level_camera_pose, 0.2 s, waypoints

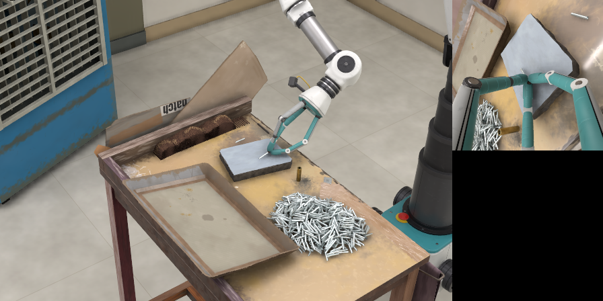R 128 1185 1520, -67 57 -47, 47 82 32, 1, tips 0 -6 199, 6 4 199, -6 4 199. Camera 1225, 0 62 79, 100 -1 0
R532796630433557453547582532001t500500500i500500500m500500500

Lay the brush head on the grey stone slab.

R532796630433558453547582533002t500499500i501500500m499500500
